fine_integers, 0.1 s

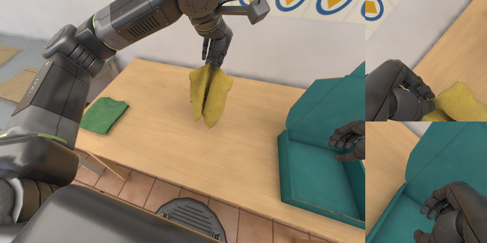R 377 -317 202, 0 0 -100, 100 0 0, 26, tips 15 26 124, 21 68 125, 4 67 126, -13 67 122, -28 70 109. L 484 56 320, 0 1 -100, -95 30 0, 0, tips 14 -39 125, 20 -53 126, 4 -52 126, -13 -47 122, -28 -49 109. Base. Head 18 51. Camera 87 23 565, 56 20 -80, 32 -95 -2
37703,-31701,20237,-22201,-22221,79,2634,1503,2598,12413,2086,6765,12510,394,6700,12564,-1277,6740,12172,-2778,6985,10932,48403,5573,32033,-18607,25270,73,0,1392,-3908,12485,2020,-5319,12627,430,-5165,12599,-1285,-4745,12185,-2793,-4933,10944,0,0,0,3221,8884

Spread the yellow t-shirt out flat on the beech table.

37700,-31701,20244,-22200,-22223,78,2649,1498,2588,12414,2098,6801,12548,393,6751,12573,-1280,6746,12169,-2775,6924,10937,48417,3718,32543,-19691,24434,98,0,1869,-7271,10832,1940,-3334,11744,489,-4120,12013,-1279,-4716,12172,-2786,-4930,10944,-7,24,-1,3221,8884
